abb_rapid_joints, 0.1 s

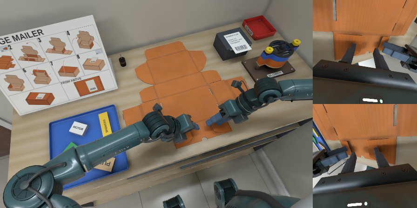R joints 94 53 -105 121 -78 46 -119, 388 -77 39, 3 59 -81, 0 -81 -59, 50. L joints 95 42 -106 119 -83 42 -108, 386 22 39, 3 -59 -81, 0 -81 59, 50. Torso joints 301. Base. Camera 196 174 678, 46 -10 -88, -29 -96 -5
T_ROB_R: MoveAbsJ [94.2,52.7,-104.8,120.5,-77.9,45.7,-119.4], vmax, fine, tool0;
T_ROB_R: g_MoveTo 49.8;
T_ROB_L: MoveAbsJ [95.4,42.4,-106.1,118.9,-83.0,42.0,-108.1], vmax, fine, tool0;
T_ROB_L: g_MoveTo 49.6;
Set_torso [301.3];
Set_base [0.0,0.0,0.0];

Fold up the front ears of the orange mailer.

T_ROB_R: MoveAbsJ [98.8,50.9,-106.1,121.0,-78.1,49.5,-115.7], vmax, fine, tool0;
T_ROB_R: g_MoveTo 49.9;
T_ROB_L: MoveAbsJ [99.0,40.4,-106.1,118.8,-81.8,46.9,-105.4], vmax, fine, tool0;
T_ROB_L: g_MoveTo 49.9;
Set_base [0.0,-0.1,0.0];
